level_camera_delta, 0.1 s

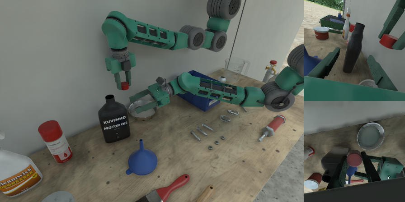R -126 358 611, 0 100 0, 74 0 67, 38. L -80 410 550, -91 21 -37, -38 0 92, 80. Base. Camera 567, -1 58 81, 100 2 0

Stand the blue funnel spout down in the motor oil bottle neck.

R501501500500500500492 L500500500500500500500 B500500500
